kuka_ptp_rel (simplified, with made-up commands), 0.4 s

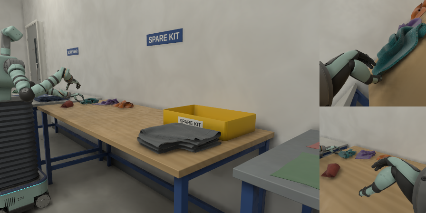R joints -1 51 26 120 110 -85 49, 403 -339 201, 4 64 -77, 100 2 7, 70, tips 12 -2 105, 18 81 105, 4 81 105. L joints 48 32 -43 55 -43 -1 97, 701 180 25, 58 -24 -78, -72 29 -63, 31, tips 13 -18 105, 18 -62 105, 4 -61 105. Torso joints 254. Base. Camera -340 -2166 349, 67 72 -16, 73 -68 0

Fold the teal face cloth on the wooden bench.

R: PTP_REL {A1 0.07, A2 0.01, A3 -0.06, A4 -0.07, A5 -0.01, A6 0.00, A7 -0.01}
L: PTP_REL {A1 0.42, A2 -0.84, A3 0.79, A4 -1.40, A5 -0.59, A6 0.84, A7 -0.64}
L: GRIP(38.0)
